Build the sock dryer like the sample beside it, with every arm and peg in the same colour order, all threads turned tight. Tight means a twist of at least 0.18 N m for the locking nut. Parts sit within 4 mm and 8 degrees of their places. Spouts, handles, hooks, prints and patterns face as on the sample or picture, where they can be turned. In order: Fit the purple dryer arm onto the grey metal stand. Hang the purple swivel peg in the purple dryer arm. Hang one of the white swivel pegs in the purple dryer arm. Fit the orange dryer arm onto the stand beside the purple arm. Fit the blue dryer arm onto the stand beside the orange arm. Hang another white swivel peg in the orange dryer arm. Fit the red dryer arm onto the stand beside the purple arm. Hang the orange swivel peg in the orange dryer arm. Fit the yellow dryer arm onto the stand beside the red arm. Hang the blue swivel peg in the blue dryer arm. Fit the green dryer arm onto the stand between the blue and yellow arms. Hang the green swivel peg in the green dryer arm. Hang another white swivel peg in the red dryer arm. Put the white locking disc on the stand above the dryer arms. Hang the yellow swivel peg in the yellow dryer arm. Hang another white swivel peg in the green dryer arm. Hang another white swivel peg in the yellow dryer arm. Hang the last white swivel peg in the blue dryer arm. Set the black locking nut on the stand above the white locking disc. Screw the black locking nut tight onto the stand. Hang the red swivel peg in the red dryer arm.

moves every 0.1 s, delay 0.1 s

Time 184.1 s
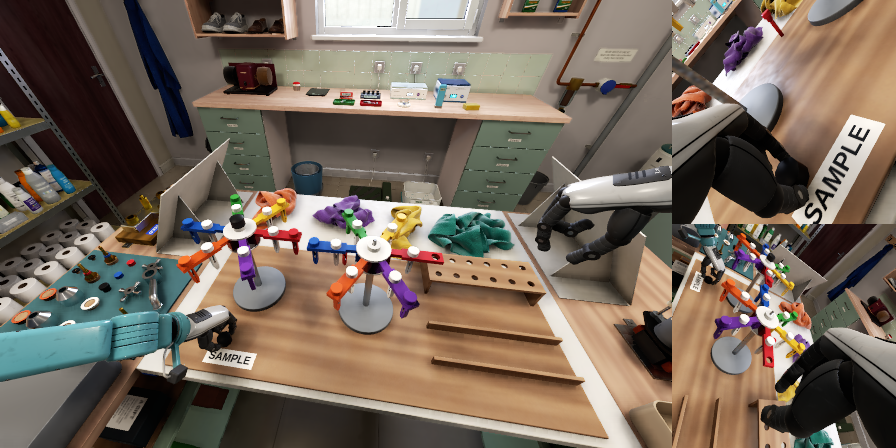C541 R581562312500600500424500565009t515529624i515564625m506543574e634536239 L432649319500600500451500413015t515474624i515432625m506456572e373560262 E508541

L504491499500499500500i501505499m500500497
L509484498500498500500m500500497e499492503
L525484495500494500500m500500497e504503508
L542488493500489500500
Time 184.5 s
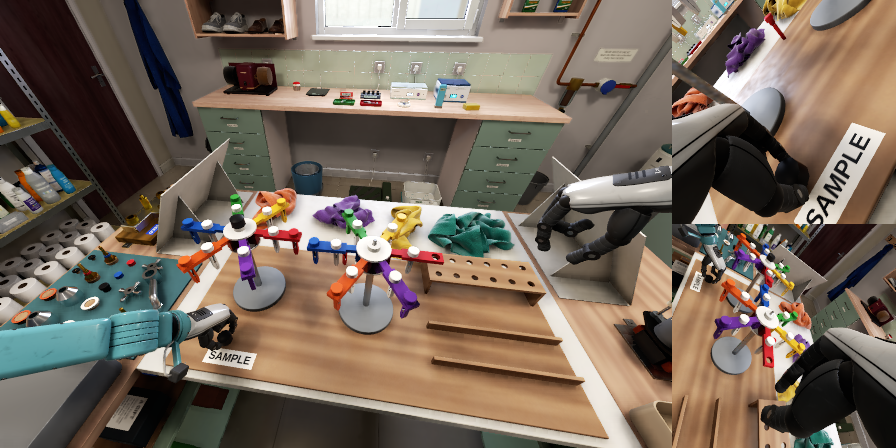C541 R581562312500600500424500565009t515529624i515564625m506543574e634536239 L434646319500600500452500412014t515474624i515433625m506456568e372558262 E508541

L552490491500486500500
L554488492500485500500
L552484494500484500500
L549478495500484500500
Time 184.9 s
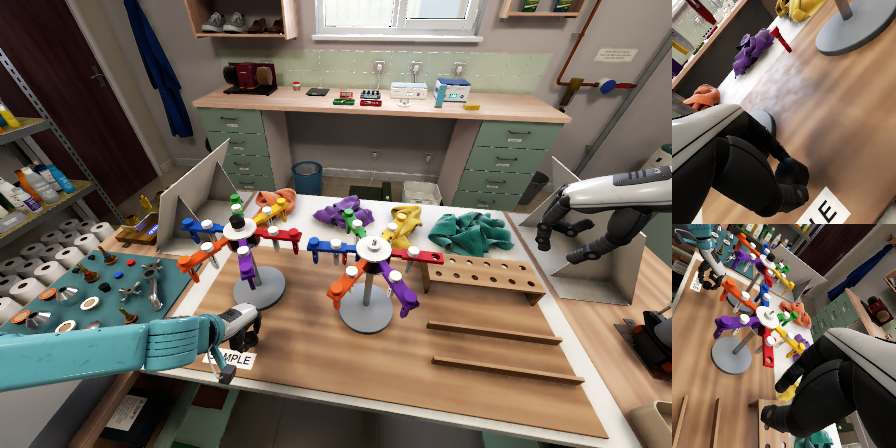C541 R581562312500600500424500565009t515529624i515564625m506543574e634536239 L454641316500600500469500405014t515474624i515433625m506456566e380570269 E508541

L542467499500484500500m500499499e541527529
L533458504500484501500e541517531
L524453509500484501500e539508531
L518452511500485501500e537502530
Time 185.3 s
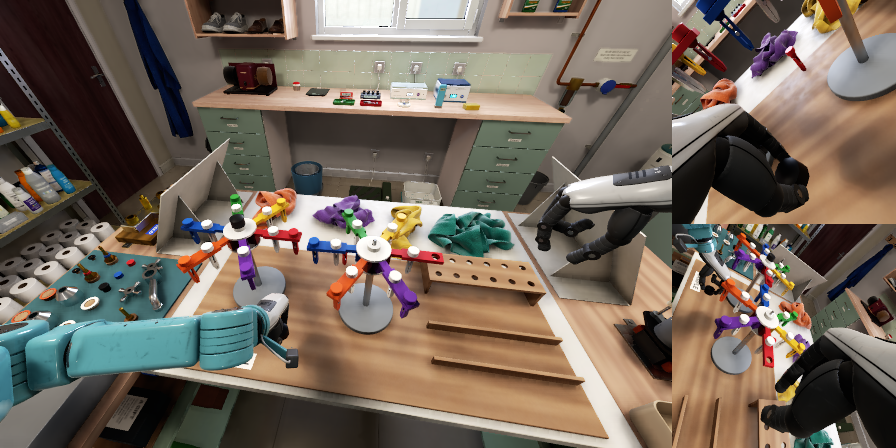C541 R581562312500600500424500565009t515529624i515564625m506543574e634536239 L472628315500600500493500400015t515474624i515433625m506456566e397582281 E508541

L513457512500487501500
L511463511500489500500e528491525
L512467512500490500500e521466535
L515468514500489500500e521439544
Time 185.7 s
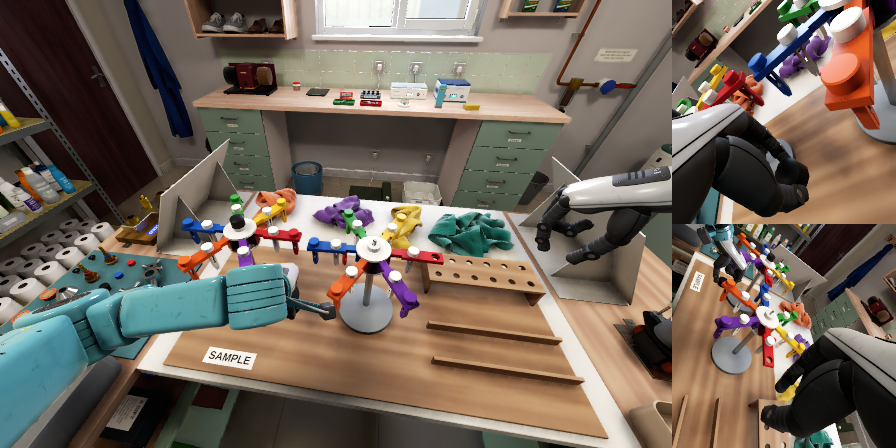C541 R581562312500600500424500565009t515529624i515564625m506543574e634536239 L479609320500600500512500401015t515474624i515433625m506455565e411581293 E508541

L518467516500486501500e525430541
L523466517500484500500e534434532
L529467519500482500500e542442523
L535470519500481500500e549450515
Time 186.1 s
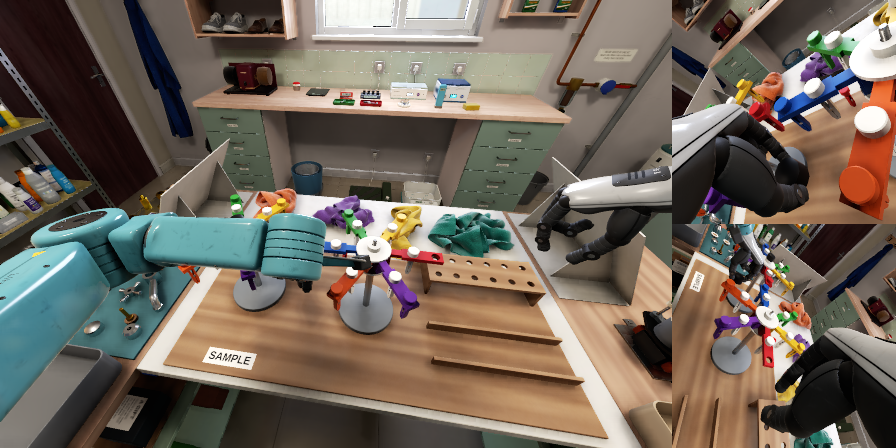C541 R581562312500600500424500565009t515529624i515564625m506543574e634536239 L487595326500600500531501405015t515474624i515433625m506455565e422555309 E508541

L539474519500481500500e552456508
L540478518500481500500e552461502
L541481519500481500500e555463495
L541484518500482499500e556467489
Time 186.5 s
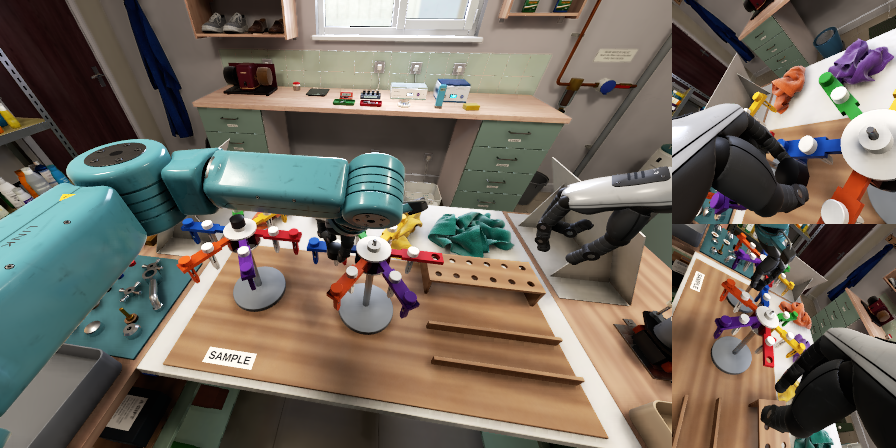C541 R581562312500600500424500565009t515529624i515564625m506543574e634536239 L502584334499600500557500418015t515474624i515433625m506455565e444535313 E508541

L539488517501484499500e553482486
L531497513501487499500e543498487
L519508509501491500500e528505490
L508512505e513509496
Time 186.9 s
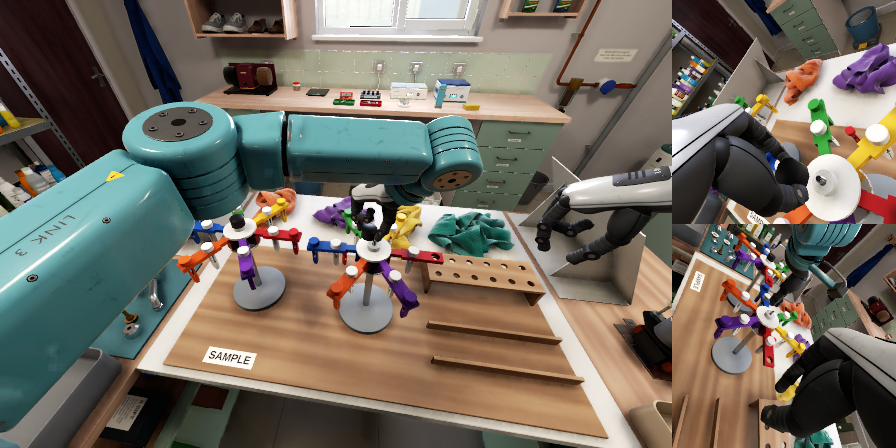C541 R581562312500600500424500565009t515529624i515564625m506543574e634536239 L518579341499600500575500433015t515474624i515433625m506455565e467527308 E508541

L502508502e503505499
L500503500500500499500e499502501
hold
hold
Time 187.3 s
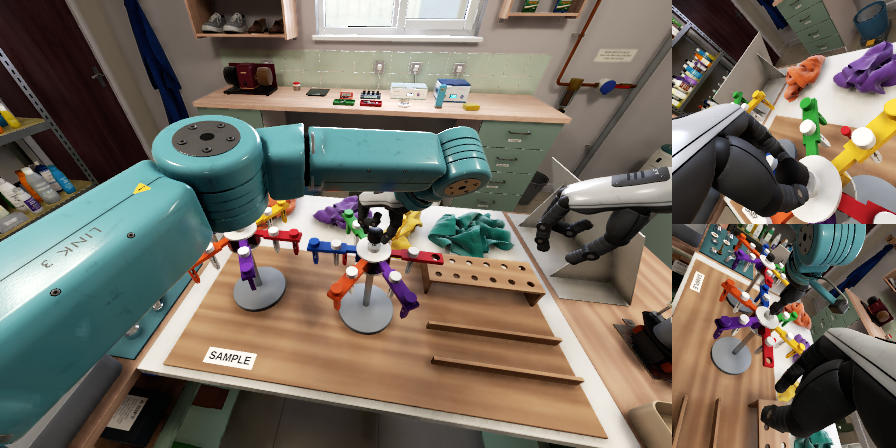C541 R581563312500600500424500565009t515529624i515564625m506543574e634536239 L521583342500600500577500436015t515474624i515433625m506455565e470530307 E508541

hold
L500500500499500500500
L501502500
L501503500
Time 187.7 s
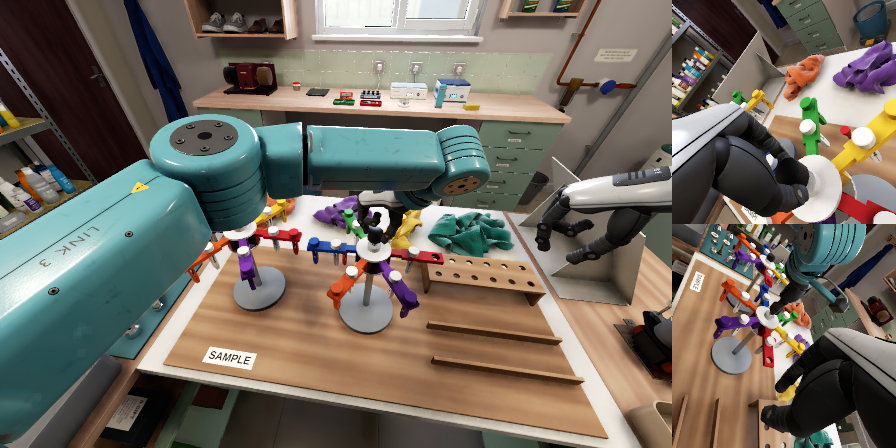C541 R581562312500600500424500565009t515529624i515564625m506543574e634536239 L521583342500600500577500436015t515474624i515433625m506455565e470530307 E508541

L500504500
L500504500
L500505500
L500505500
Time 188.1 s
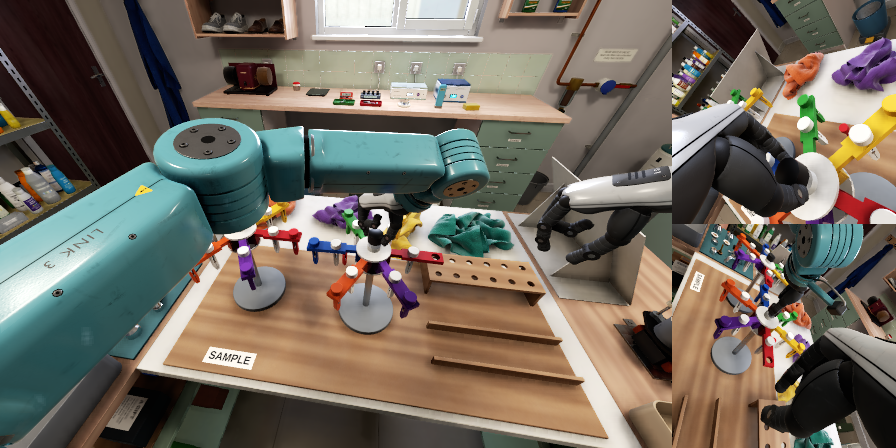C541 R581562312500600500424500565009t515529624i515564625m506543574e634536239 L521584342500600499577499436015t515474624i515433625m506455565e470531307 E508541

L500504500
L500504500
L500503500
hold
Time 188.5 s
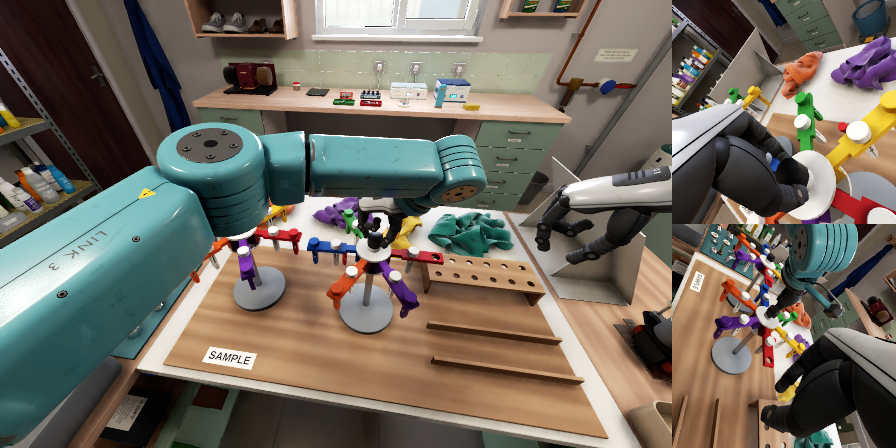C541 R581562312500600500424500565009t515529624i515564625m506543574e634536239 L521586342500600499577500436015t515474624i515433625m506455565e471532307 E508541

hold
L500502500500512500500t501493498
L500502500500526500500t501492498i500506499m500500499
L499501500500540500500i501507499m500500498
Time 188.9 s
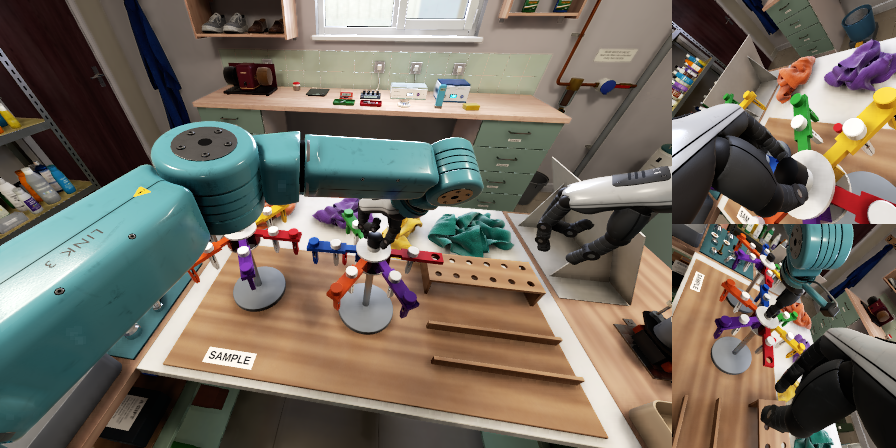C541 R581562312500600500424500565009t515529624i515564625m506543574e634536239 L521586342500600500569500428014t515473624i515432625m506455565e469531308 E508541

L499501500500549500500
L500501500500554499500e449501510
L500501500499556499500
L500501500500556500500
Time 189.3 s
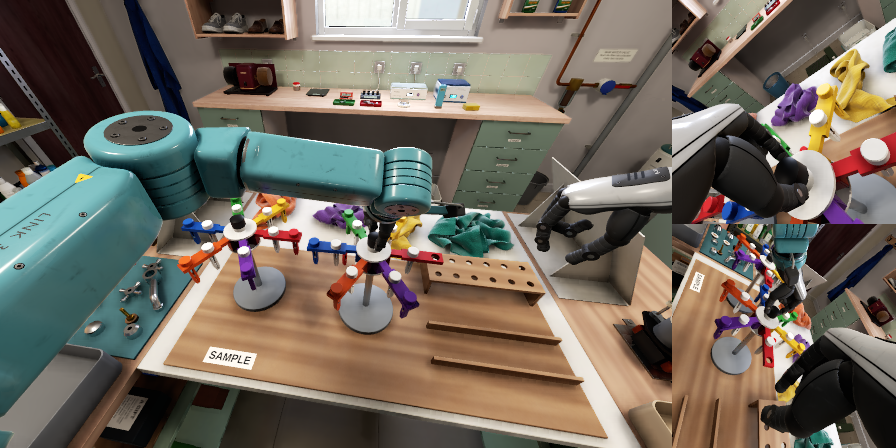C541 R581563312500600500424500565009t515529624i515564625m506543574e634536239 L521587342500600499506499400014t516473624i515433625m506455564e452530313 E508541

L500502500500555500500
L500501500500553500500
L500501500500551499500e472507498
L500501500500548499500
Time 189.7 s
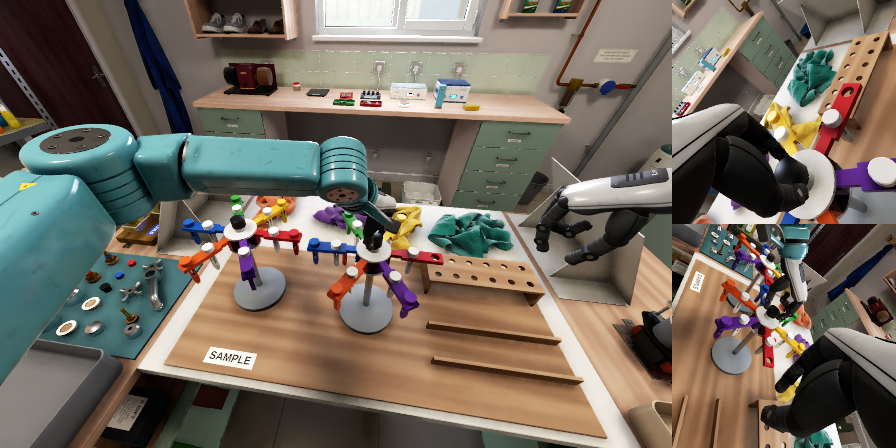C541 R581563312500600500424500565009t515529624i515564625m506543574e634536239 L521587342499600500433499426014t516473624i515432625m506455564e434533313 E508541

L500501500500546499500
L500501500500545500500
L500501500500545500500
L500501500499546500500
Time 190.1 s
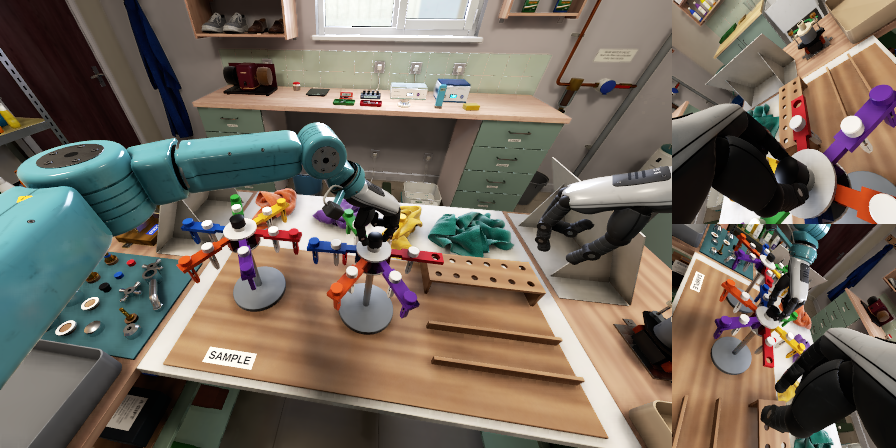C541 R581562312500600500424500565009t515529624i515564625m506543574e634536239 L521586342500600500401500483014t516473624i515432626m506455564e430538313 E508541

L500501500499549500500
L500501500500552500500t499495499i501506499m500500499
L500501500500546500500t499498500i500502500
L500501499500534500500t500501500i500499500m500500501
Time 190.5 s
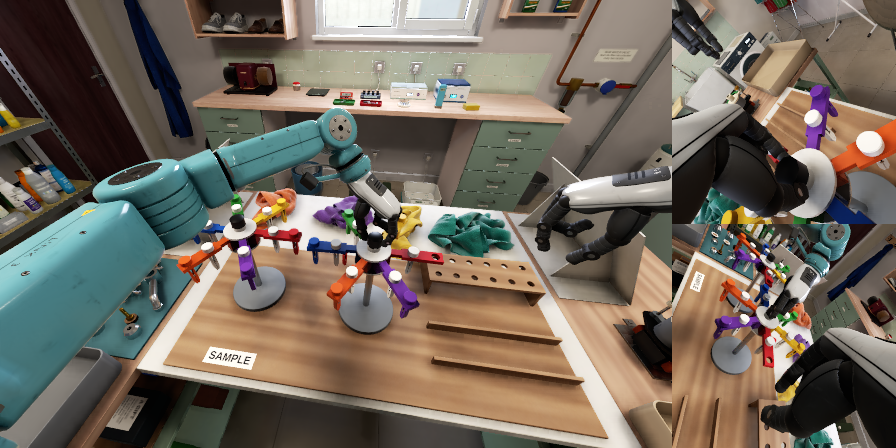C541 R581562312500600500424500565009t515529624i515564625m506543574e634536239 L521586342500600500414500552014t516473624i515432626m506455563e445544313 E508541

L500501500501510501500t500501500i500499500m500500501
L500501500501486501500t500502500i500498500
L500501500500467501500t500502500i500497500
L500500500500455500500t500503500i500497500e449499503
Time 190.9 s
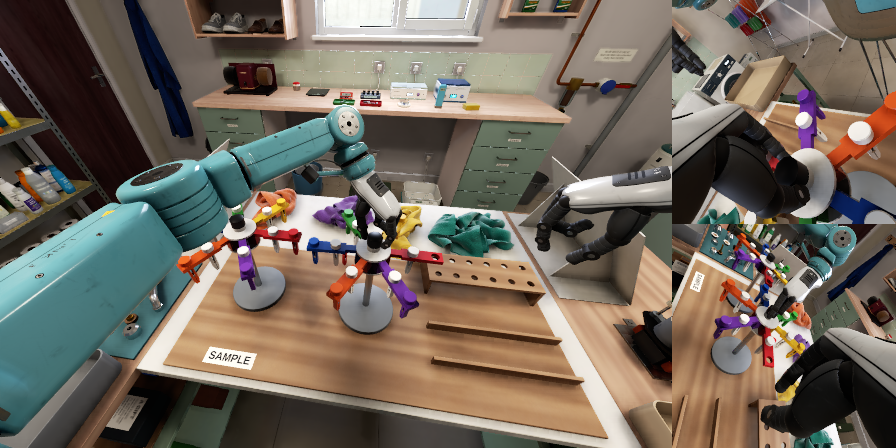C541 R581562312500600500424500565009t515529624i515564625m506543574e634536239 L521587342499600500416499555017t516475624i515430626m506455564e451544313 E508541

L500499500500452499500
L500499499500453499500m500501504
L500500499500454499500t499501500m500500506
L500499500500455499500t499501500m500500506
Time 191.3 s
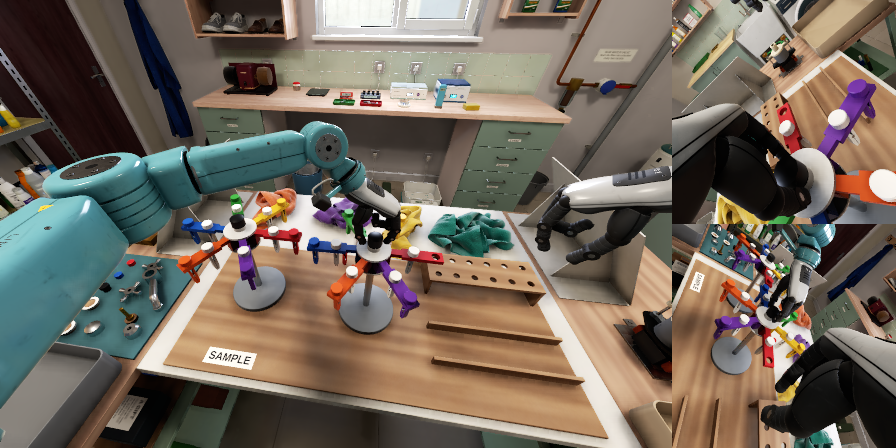C541 R581562312500600500424500565009t515529624i515564625m506543574e634536239 L521587342499600500401499489021t516478624i515428626m506456566e433542313 E508541

L500499500500455499500t499501500m500500506e495488499
L501500500500453499500m500500502
L501500500500451499500t500501500m500500502
L501499500500450500500m500500502
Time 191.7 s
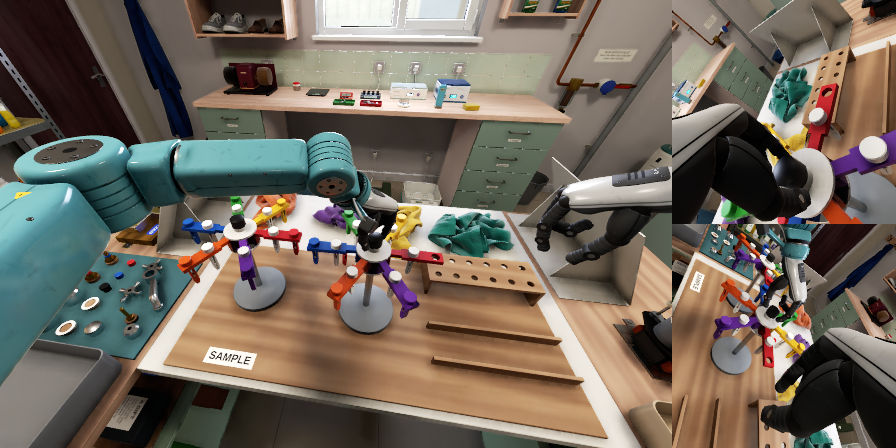C541 R581563312500600500424500565009t515529624i515564625m506543574e634536239 L521587342500600500429500430022t515478624i515427626m506456572e430536313 E508541

L501499501500449500500
L500500501500448500500
L500500501500448500500e545493497
L500500500500449500500
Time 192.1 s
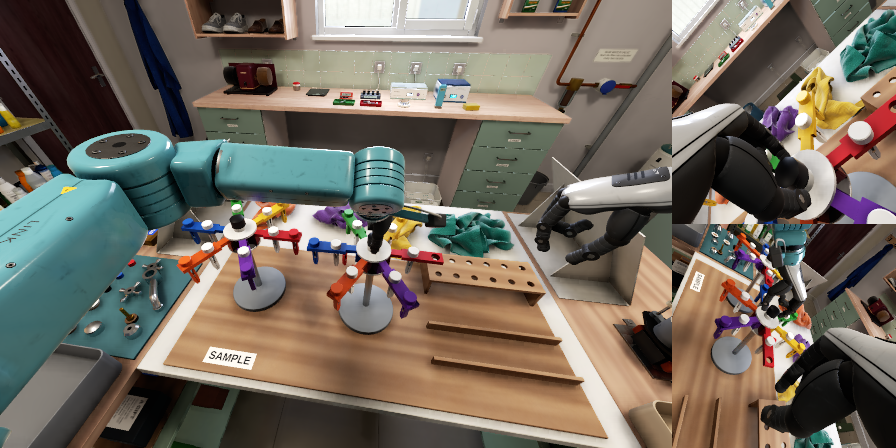C541 R581563312500600500424500565009t515529624i515564625m506543574e634536239 L521587342500600500496500400022t515479624i515427626m506456574e443535313 E508541

L500500500500449500500
L500501499500449500500e548507490
L500500499500452501500t500496500i500506499
L501500500500461501500t500495500
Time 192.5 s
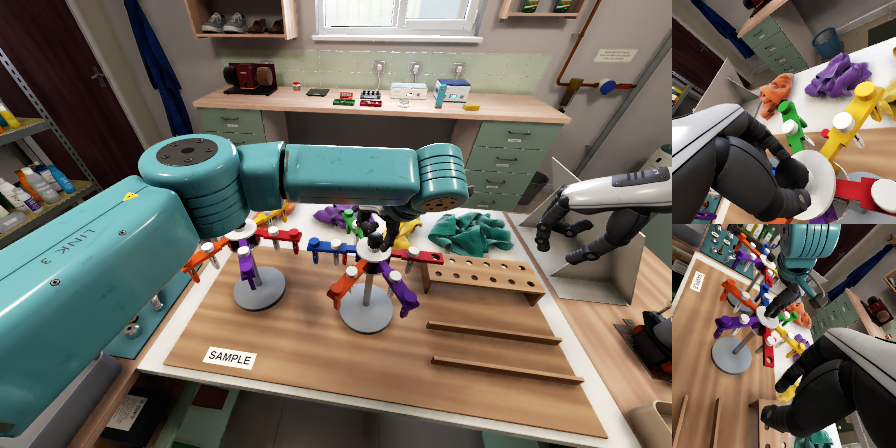C541 R581562312500600500424500565009t515529624i515564625m506543574e634535239 L521586342500600500565500424022t515479624i515428626m506456574e463535310 E508541

L500500499500478500500i500506500e520498491
L500501499500502500500t500496500
L500500500500524500500t500499500i500501500
L500501500500539500500t500496499i500505498m500500499
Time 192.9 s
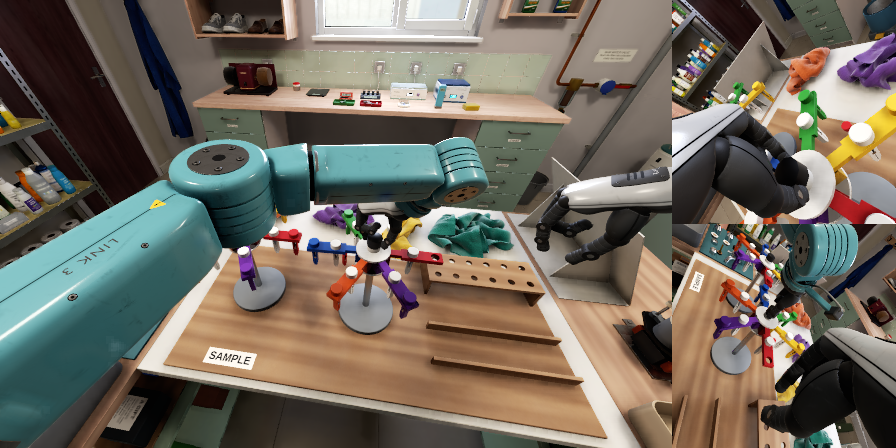C541 R581563312500600500424500565009t515529624i515564625m506543574e634536239 L521587342500600500578500437015t515474624i515432626m506456574e472536307 E508541

L500500500500547500500t500494499i501507498m500500497
L500500500500551500500e454491511
L500500500500551500500t500493499i501507499m500500497
L500500500499551500500m500500497
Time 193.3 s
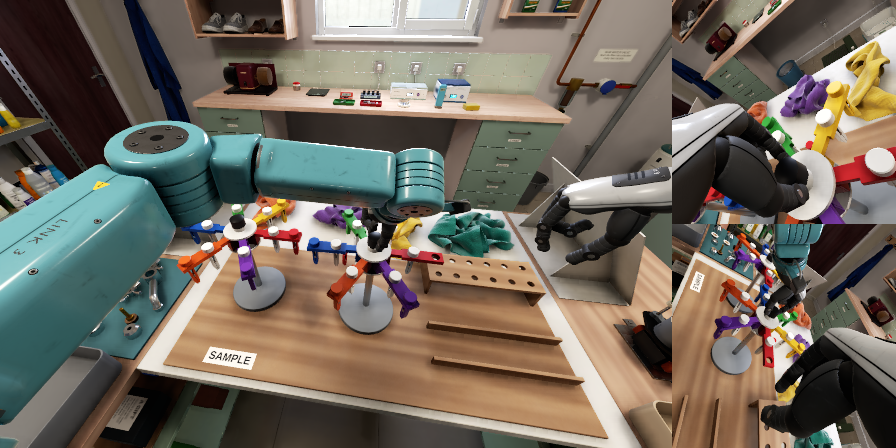C541 R581562312500600500424500565009t515529624i515564625m506543574e634536239 L521586342500600500519500402014t516474624i515433625m506456571e455532312 E508541

L500500500499550500500i501508498m500500497e455501502
L500500500499550499500t499493498m500500497
L500500499500550500500
L500500500500549500500m500500497
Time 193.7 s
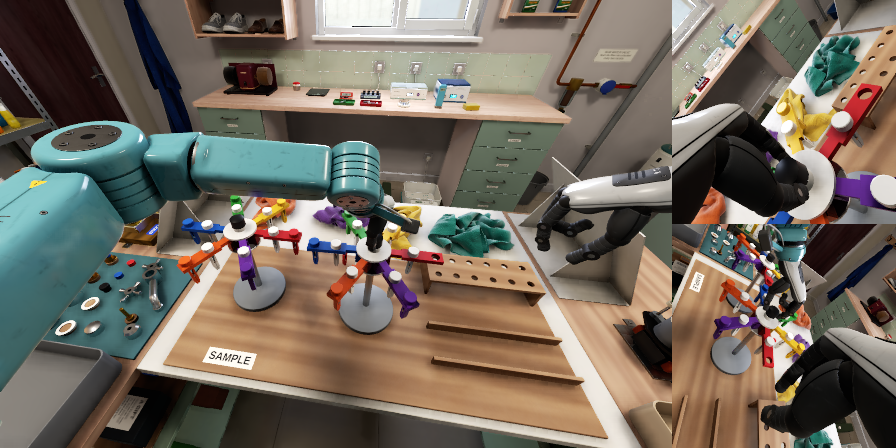C541 R581562312500600500424500565009t515529624i515564625m506543574e634536239 L521587342500600500448500415014t516473624i515433625m507456567e437533313 E508541

L500500500499547500500
R500500500 L500500500499545499500m500500497
L500500500500544499500
L499500501500545500500
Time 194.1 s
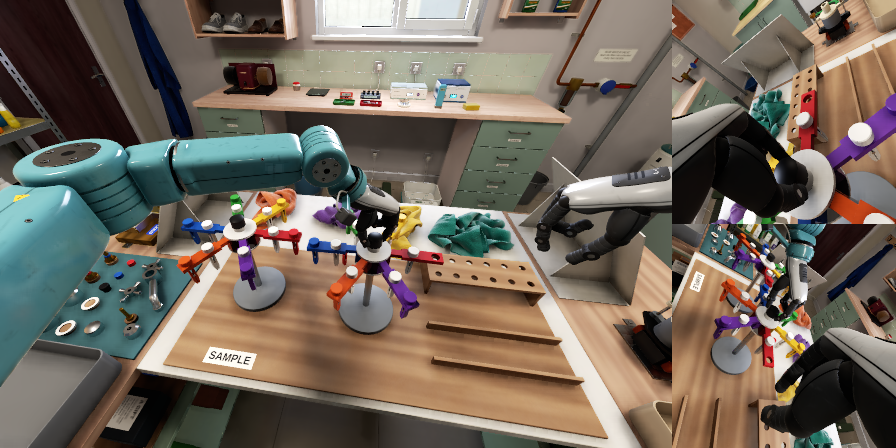C541 R581563312500600500424500565009t515529624i515564625m506543574e634536239 L521587342500600500406500466014t515473624i515433625m507456564e429537313 E508541

L500500501500546501500m500499499
L500500500500548500500
L500500500501550500500
L500500500501545500500
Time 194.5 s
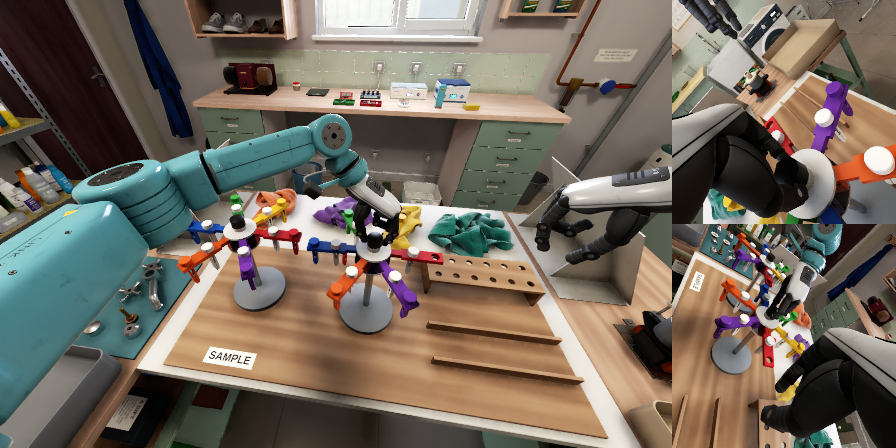C541 R581563312500600500424500565009t515529624i515564625m506543574e634536239 L521587342500600499406500533014t515473624i515433625m507455563e439544313 E508541

L500500500500536500500
L500500500500523500500
L500500500501510501500
L500499501501503501500
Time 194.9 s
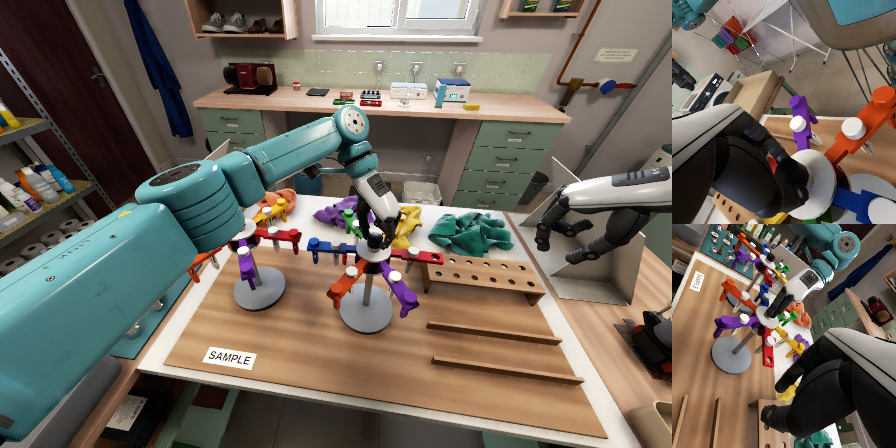C541 R581563312500600500424500565009t515529624i515564625m506543574e634536239 L521587342501600499430501571014t515474624i515434625m507455563e457543312 E508541

hold
hold
L499500500
hold
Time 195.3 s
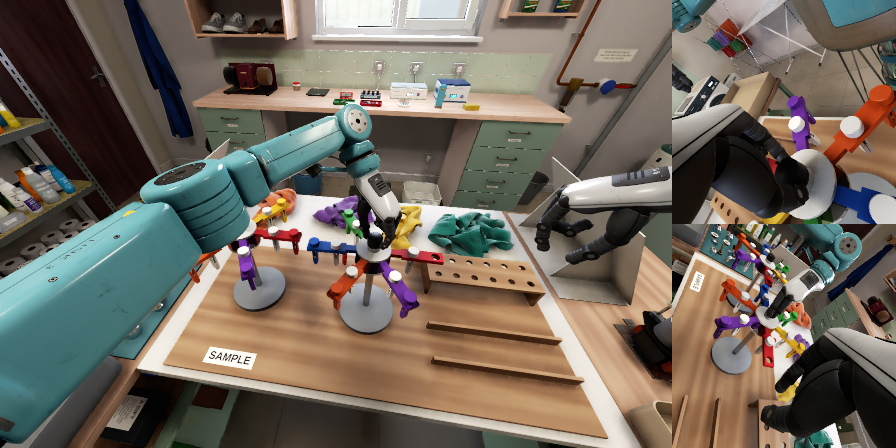C541 R581563312500600500424500565009t515529624i515564625m506543574e634536239 L521587342500600500431500572014t515474624i515434625m507455563e459543311 E508541

Lt500495499i501505499
Lt500499500i500501500
Lt500501500i500499500
Lt500501500i500499500
Lt500502500i500499500
Lt500503500i500498500
Li500497500
Li500498500m500500501
Lt500502500i500498500m500501505
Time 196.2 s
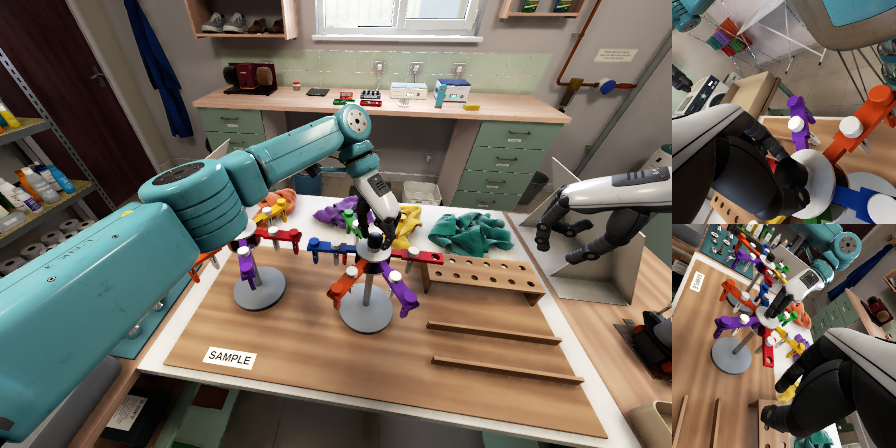C541 R581563312500600500424500565009t515529624i515564625m506543574e634536239 L521587342500600500431500572020t515477624i515430625m507455563e459543311 E508541

Lm500500506
L500500500500497500500m500500506
L500500501500487500500m500500506e479500504
L500500501500475500500m500501505
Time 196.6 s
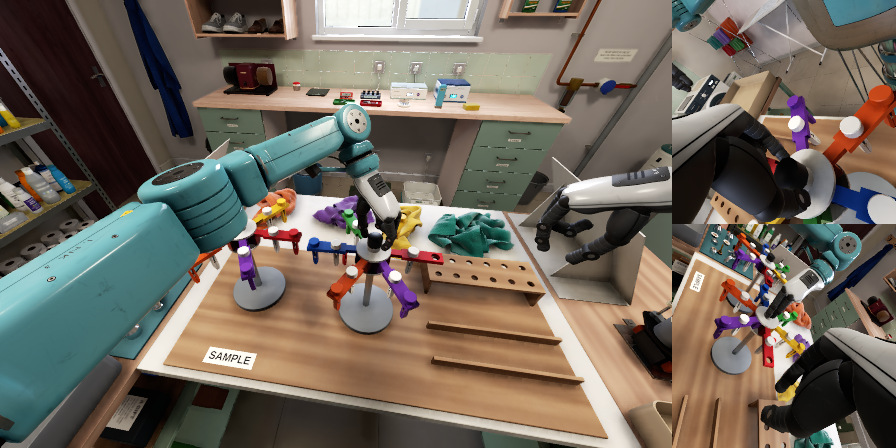C541 R581563312500600500424500565009t515529624i515564625m506543574e634536239 L521587342500600500429500571022t515479624i515428625m507456569e458543312 E508541

L500500500500463500500m500500502
L500500499500454500500m500500502e447499502
L500500499500452499500
L500499499500453499500
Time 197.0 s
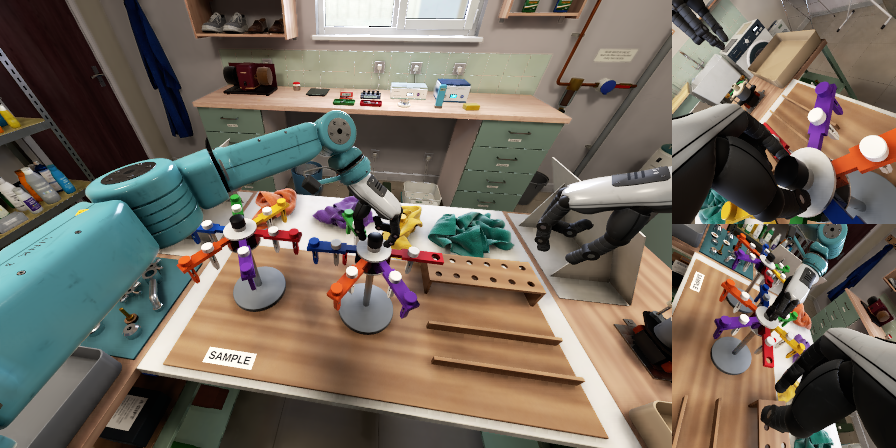C541 R581562312500600500424500565009t515529624i515564625m506543574e634536239 L521587342499600500404499528022t515479624i515428625m507456573e440543313 E508541

L500499500500455499500
L500499499500457499500
L500500499500457499500
L501500500500455499500
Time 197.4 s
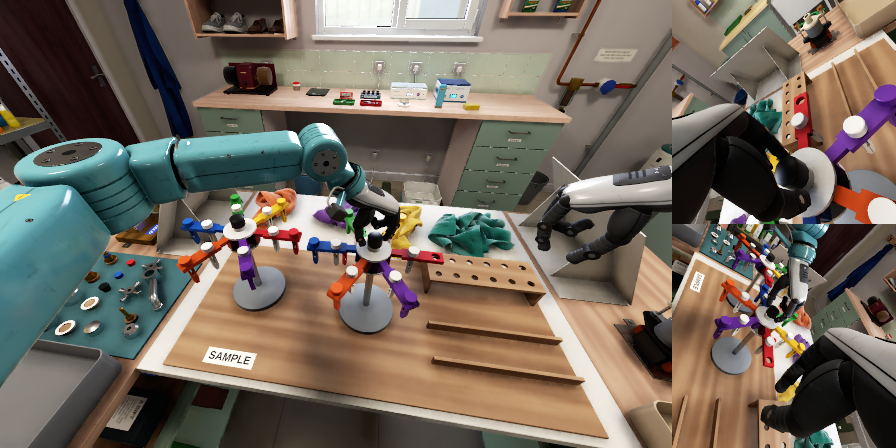C541 R581562312500600500424500565009t515529624i515564625m506543574e634536239 L521586342499600500407499463022t515479624i515428625m507456574e429536313 E508541

L501500501500453499500
L501500501500451499500
L501499501500449500500
L501499500500448500500e542495500
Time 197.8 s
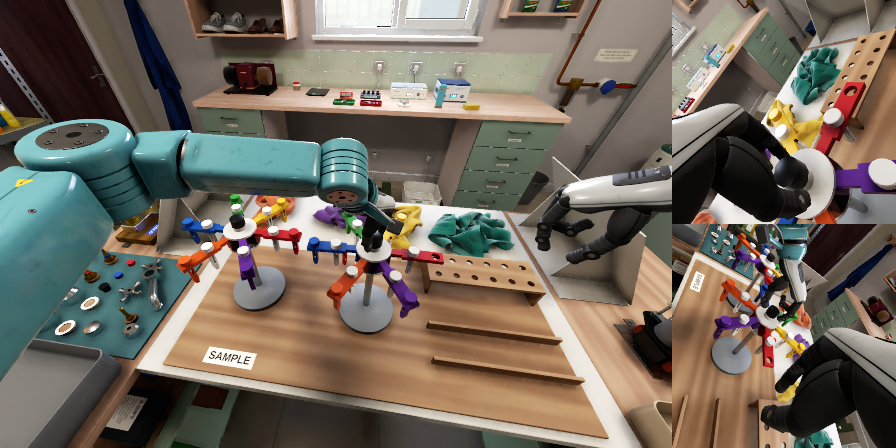C541 R581562312500600500424500565009t515529624i515564625m506543574e634536239 L521587342500600500451500413022t515479624i515428625m507456574e435532313 E508541

L500499500500448500500
L500500500500449500500
L500500500500449500500e548502491
L500500500500449500500
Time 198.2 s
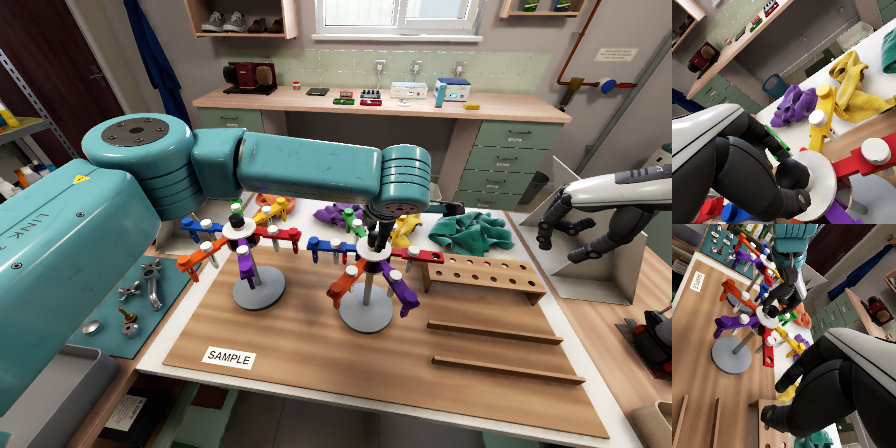C541 R581562312500600500424500565009t515529624i515564625m506543574e634536239 L521586342500600500524500403022t515479624i515428625m507456574e453531312 E508541

L501500499500453501500t500496500i500504500
L501502499500461501500i500505500
L500501500500477500500t500496500i500505500
L499500500500502500500t500496500i500504500
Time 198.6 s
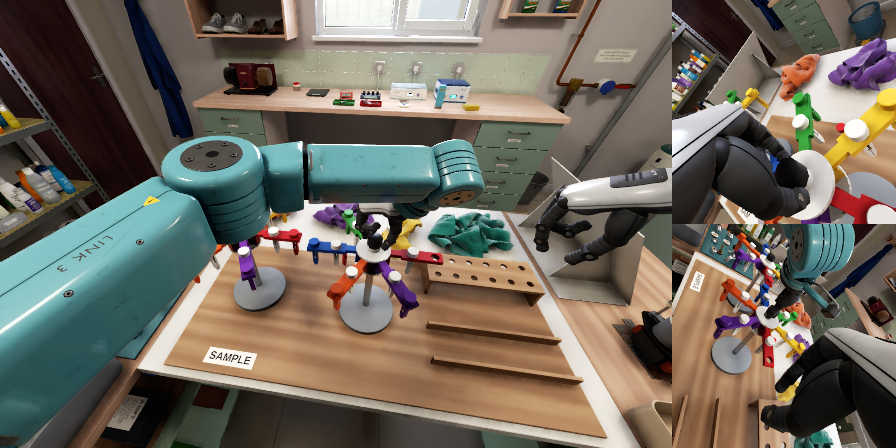C541 R581563312500600500424500565009t515529624i515564625m506543574e634536239 L521587342500600500579500439018t515476624i515431625m507456574e471535307 E508541

L499500500500524500500t501500500i500501500
L500500500500539500500t501496499i501505499m500500499e465489512
L500500500500548500500t500493498i501508498m500500497
L499500500500551500500
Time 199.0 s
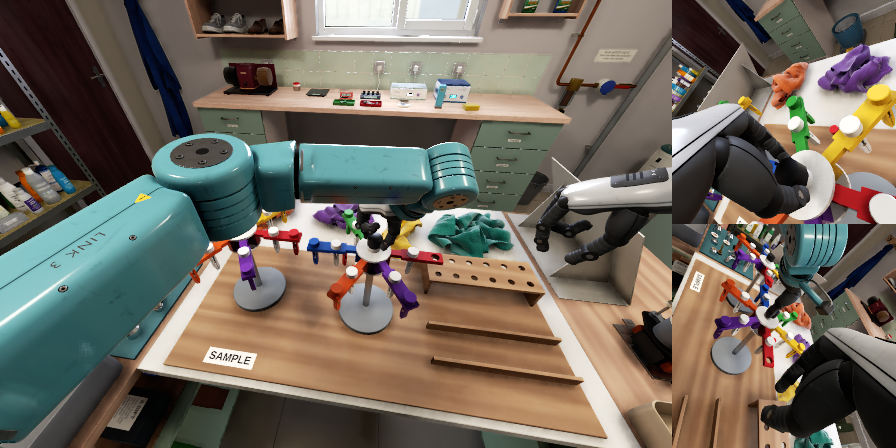C541 R581563312500600500424500565009t515529624i515564625m506543574e634536239 L521587342500600500562500421016t516475624i515432625m507456574e465534310 E508541

L500499500500551500500t499493499m500500497
L500499500499550500500m500500497e454497505
L500500500499550500500m500500497
L499500500499551499500i501507499m500500497e458503500
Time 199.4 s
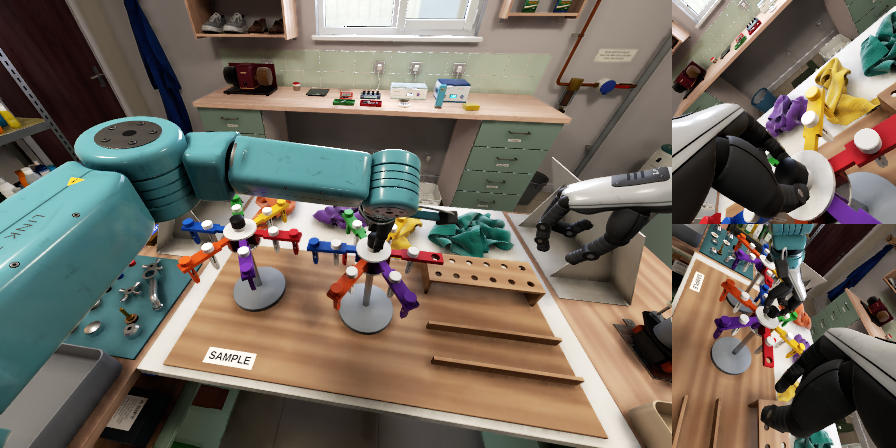C541 R581563312500600500424500565009t515529624i515564625m506543574e634536239 L521587342499600500492500400014t516474624i515434625m507456570e446531313 E508541

L499499500499550499500
L499500500500547499500i501508498m500500497
L500500501500545499500e483503498
L500500501499543500500t498495499m500500497
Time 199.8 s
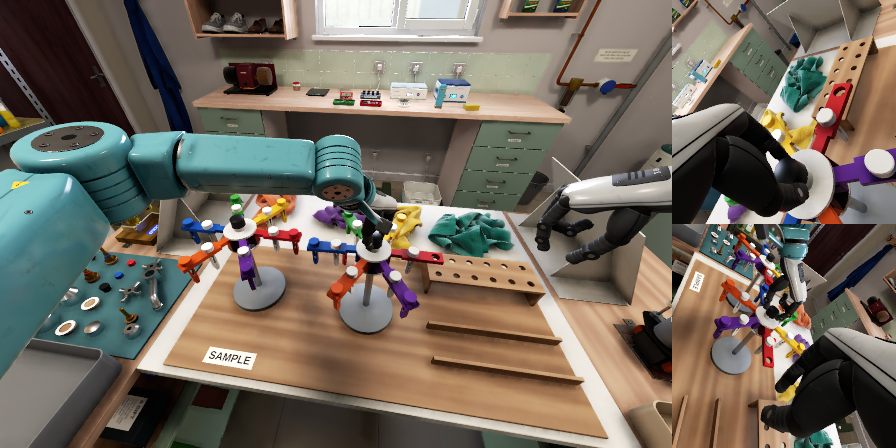C541 R581562312500600500424500565009t515529624i515564625m506543574e634536239 L521587342499600500428500431013t516473624i515433626m507456567e431533313 E508541

L500499501499542500500
L500500502500543500500
L499500502500545500500m500499498
L499500501499547500500
